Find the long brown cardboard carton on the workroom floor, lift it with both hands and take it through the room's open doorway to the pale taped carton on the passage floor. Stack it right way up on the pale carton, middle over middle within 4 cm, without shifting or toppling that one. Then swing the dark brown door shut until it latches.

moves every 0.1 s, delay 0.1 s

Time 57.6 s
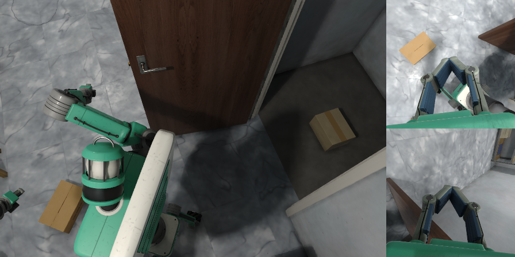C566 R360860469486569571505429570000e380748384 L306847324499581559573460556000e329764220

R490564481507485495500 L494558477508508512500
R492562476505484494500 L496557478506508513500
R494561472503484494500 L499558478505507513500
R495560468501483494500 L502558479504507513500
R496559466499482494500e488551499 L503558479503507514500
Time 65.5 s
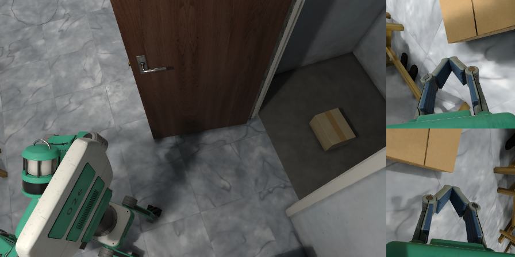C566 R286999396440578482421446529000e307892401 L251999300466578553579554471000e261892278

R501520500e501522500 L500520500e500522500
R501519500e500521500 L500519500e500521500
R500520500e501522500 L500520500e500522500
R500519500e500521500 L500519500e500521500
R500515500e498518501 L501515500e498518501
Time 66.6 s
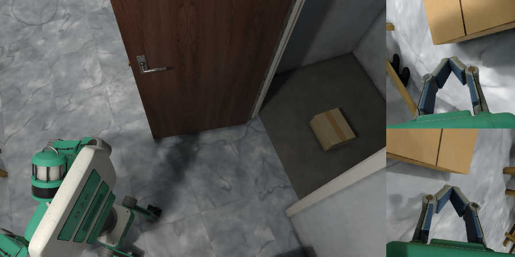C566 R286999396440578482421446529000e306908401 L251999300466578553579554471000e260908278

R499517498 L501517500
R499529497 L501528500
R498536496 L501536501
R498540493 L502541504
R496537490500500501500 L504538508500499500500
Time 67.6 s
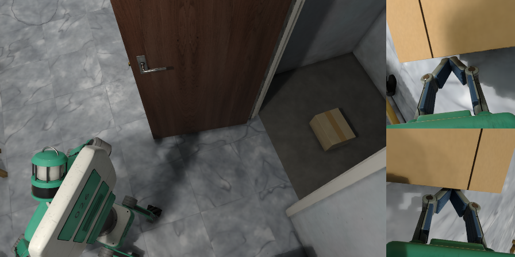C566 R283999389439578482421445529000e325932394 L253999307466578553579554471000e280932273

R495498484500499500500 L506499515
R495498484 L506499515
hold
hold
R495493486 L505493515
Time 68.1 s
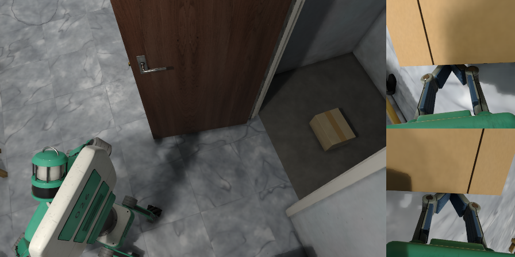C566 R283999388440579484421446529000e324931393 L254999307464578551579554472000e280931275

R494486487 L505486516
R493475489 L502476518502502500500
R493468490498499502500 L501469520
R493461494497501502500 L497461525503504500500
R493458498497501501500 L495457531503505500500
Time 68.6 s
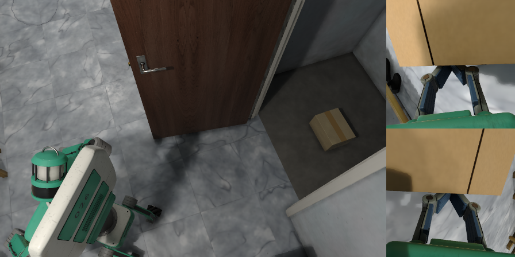C566 R283999390440579486422446530000e313919395 L253999310465579550579554470000e270920281

R491457504497502501500 L491456537503506499500
R489460508498502502500e480465512 L490459541503506499500e485464519
R487462512498502502500 L489462545503506500500e489467518
R486464515497501502500 L489464547503505500500
R485465516497501502500 L489464548503505499500
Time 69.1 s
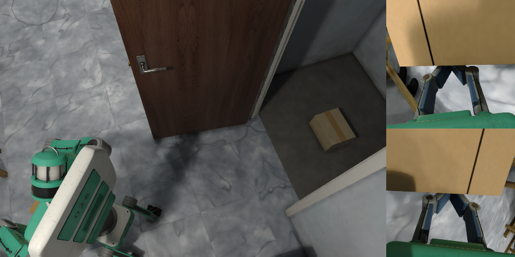C566 R281999401439579490424446535000e303901403 L245999324468579553576554465000e262901291

R485466516497502502500 L489465548503505499500e494473511
R485466517498502502500 L489465548503506500500e493475506
R484466516498501502500 L489466548503506500500e495477506
R485470513498500501500 L493469543
R485474509498500501500 L496473538503503499500
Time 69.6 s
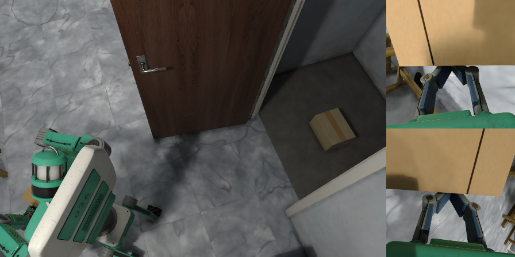C566 R277999414439579493426446539000e300889409 L236999340471579554574554461000e259889294

R487480504 L501480531
R487484499 L503485525
R490490494 L506490519
hold
hold
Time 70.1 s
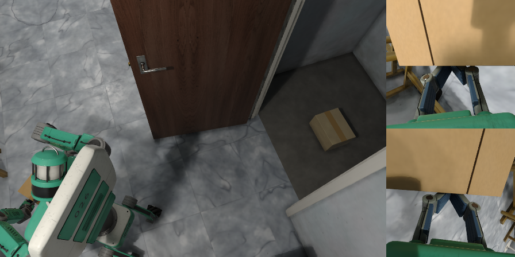C566 R275999421439579493426446540000e299880414 L233999347472579555574554461000e259882297

hold
B500500499
B499499494
B498499487
L509497513 B497498480
B497497474
B496497467
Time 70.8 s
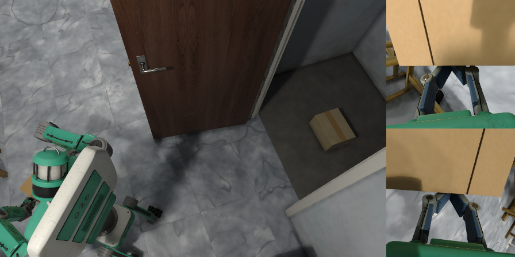C566 R279999424439579496427446542000e303880416 L235999351474579556573554458000e259882301

B494496460
B493496454
B493495448
L510497511502502499500 B492495442
B491494437
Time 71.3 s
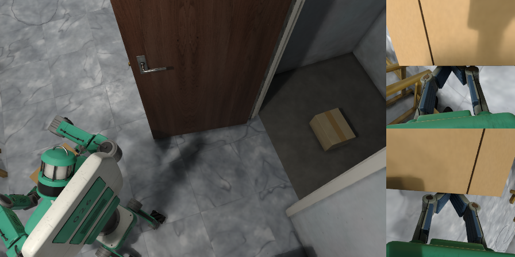C566 R300999436439579505434446552000e322880424 L246999370482579559566554448000e262882317

R490497489498498503500 B490494432
L512498510 B490493427
B489493424
B488493420
B488493417
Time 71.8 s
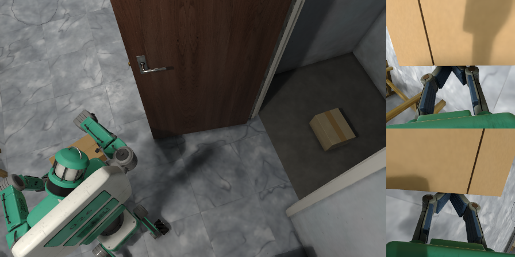C566 R338999449441579519449446567000e357880432 L269999398497579561551554433000e272882343

B488492415
B488492413
B487492412
B487492411
B487492411
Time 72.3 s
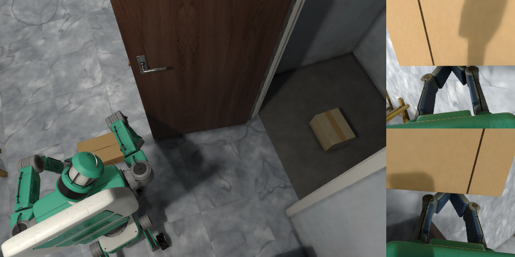C566 R388999450450579536472446579000e401880429 L307999423516579559528554421000e293882370

B487492411
B487492412
B488492413
B488493416
B488493418
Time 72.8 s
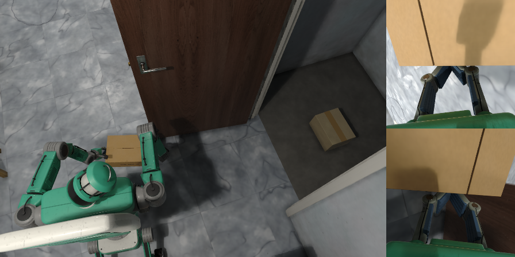C566 R442999434465579551501446584000e450880407 L357999437535579550499554416000e328882392

B488493421
B489493424
B490494429
B491494434
B491494438
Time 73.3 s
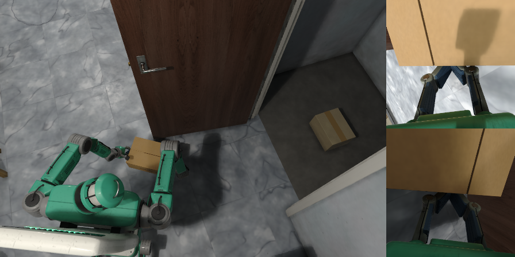C566 R478999409481579559524446581000e478880382 L397999434547579539476554419000e356882399

B492495443
B493495449
B494496455
B495496462
B495497468
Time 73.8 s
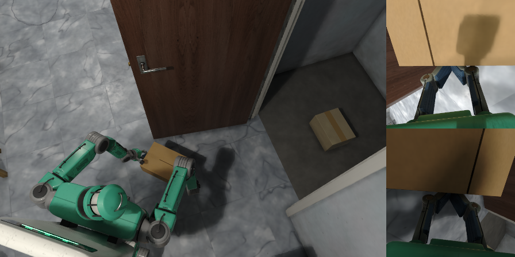C566 R498999387492579561538446575000e492880361 L423999427554579529462554425000e376882400

B496498475
B497499482
B499499489
hold
B505499497
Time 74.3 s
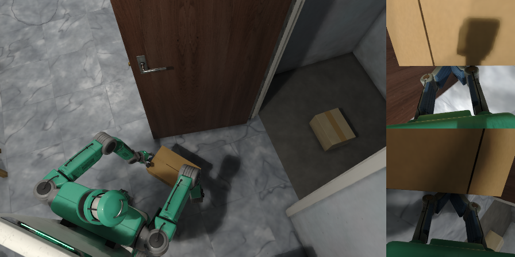C566 R505999377496579562544446572000e496880354 L433999422556579525457554428000e382882399

B511498494
B520496489
B527494484
B535492480
B542491476
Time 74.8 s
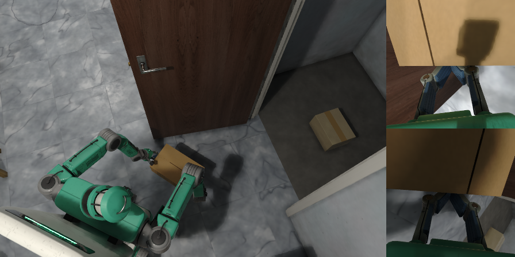C566 R511999380498579562546446570000e502880356 L441999427557579524455554429000e389882406

B549490472
B554489468
B559487465
B563485463
B568484460
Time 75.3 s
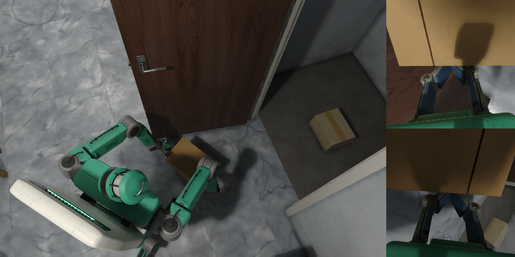C566 R535999388505579562553446565000e524880366 L470999442559579518447554434000e416882426

B570484459
B573484457
B573483457
B574483456
B573483457
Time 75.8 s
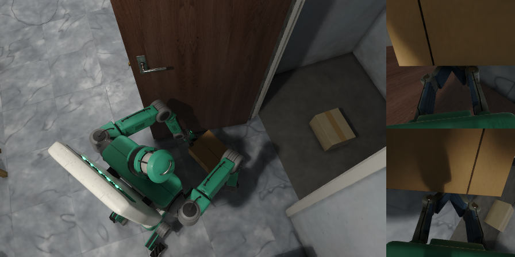C566 R570999395514579560562446557000e556880375 L514999459561579509438554443000e459882450

B572484458
B569484459
B566485461
B562486463
B558487466
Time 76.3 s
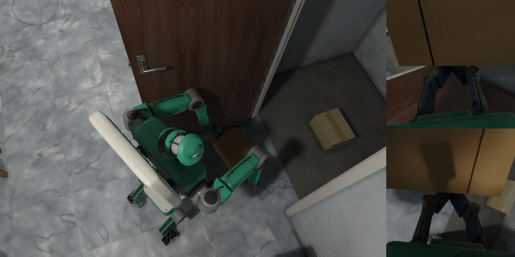C566 R606999397523579557570446547000e589880379 L560999468561579499430554453000e504882468

B552488469
B546490473
B539492477
B532494481
B524495486
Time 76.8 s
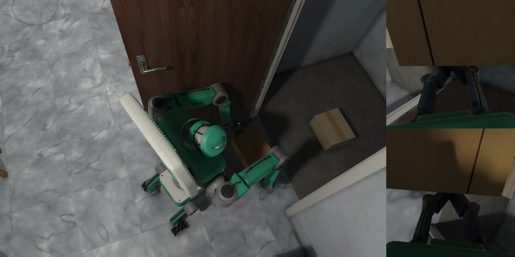C566 R634999394529579555575446539000e615880378 L595999470561579493425554461000e542882477

B517496490
B509498495
hold
hold
hold
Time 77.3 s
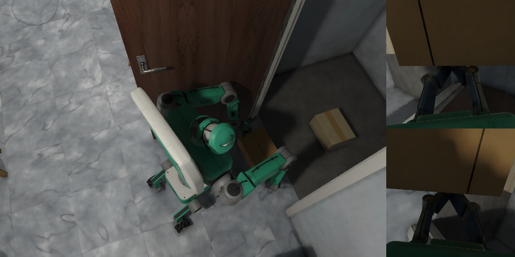C566 R640999393530579554576446537000e620880378 L603999470561579491424554463000e548882478

hold
L505497486
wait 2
R500498500500500500500 L499498500500500500500
B504499500
B510497500
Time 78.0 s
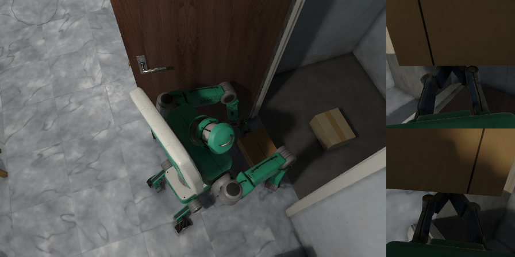C566 R640999393530579553576446537000e620880378 L603999471561579492424554463000e549882478

B517495500
B523494500
L501498498 B529492499
R498498502 B535490499
B542488500
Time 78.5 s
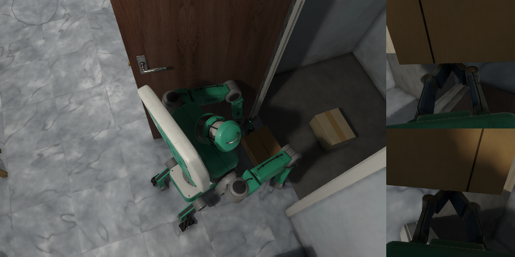C566 R649999396531579553576446537000e629881381 L612999474561579491424554463000e557882481

B548487500
B552486499
B556484499
B561483499
B565482499
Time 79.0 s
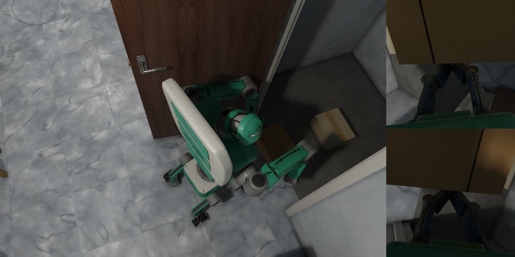C566 R673999404531579553576446537000e653881389 L637999482561579491424554463000e582882489

B568481499
B570480500
B572480500
B573480499
B574479499
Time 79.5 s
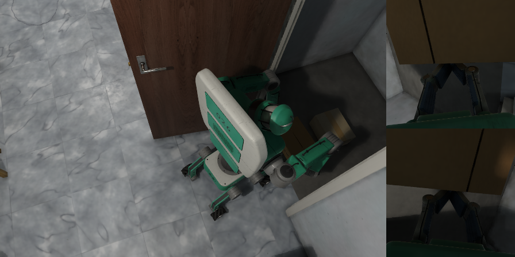C566 R708999415531579553576446537000e688881400 L672999493561579491424554463000e617882500

B574479499
B573479499
B572480499
B571480499
B568481499
